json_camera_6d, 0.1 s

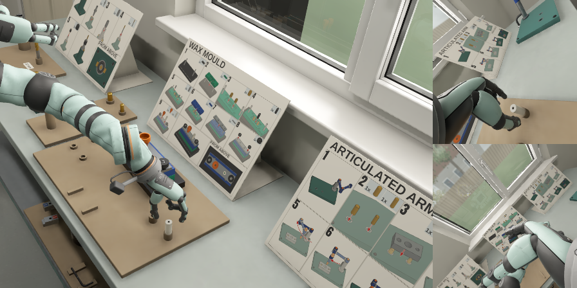R -332 -221 806, -10 -44 89, 88 38 29, 81, tips 13 -10 103, 18 89 104, 3 90 105. L -106 163 1032, -9 80 59, -99 -13 3, 28, tips 13 -11 105, 13 -68 105, 5 -37 62. Camera 827, 9 -80 -59
{"right": {"position": [-0.332, -0.221, 0.806], "rotation": [0.469, -0.810, -0.352, 0.878, 0.382, 0.289], "gripper": 0.081, "thumb": [0.013, -0.010, 0.103], "index": [0.018, 0.089, 0.104], "middle": [0.003, 0.090, 0.105]}, "left": {"position": [-0.106, 0.163, 1.032], "rotation": [-0.102, 0.579, -0.809, -0.991, -0.133, 0.030], "gripper": 0.028, "thumb": [0.013, -0.011, 0.105], "index": [0.013, -0.068, 0.105], "middle": [0.005, -0.037, 0.062]}}

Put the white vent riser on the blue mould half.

{"right": {"position": [-0.332, -0.221, 0.806], "rotation": [0.468, -0.810, -0.353, 0.878, 0.382, 0.289], "gripper": 0.081, "thumb": [0.013, -0.010, 0.103], "index": [0.018, 0.089, 0.104], "middle": [0.003, 0.090, 0.105]}, "left": {"position": [-0.108, 0.171, 1.038], "rotation": [-0.103, 0.579, -0.809, -0.991, -0.134, 0.030], "gripper": 0.021, "thumb": [0.013, -0.016, 0.105], "index": [0.013, -0.062, 0.105], "middle": [0.005, -0.037, 0.062]}}
